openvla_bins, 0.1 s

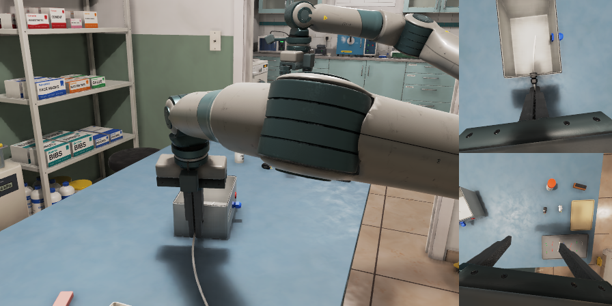R 190 -128 1169, 0 95 31, 55 -26 79, 128. L -70 159 831, 1 88 47, 100 3 -8, 2. Camera 453, 1 -95 -31

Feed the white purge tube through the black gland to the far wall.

128 128 128 128 128 128 255 128 128 128 128 128 128 68
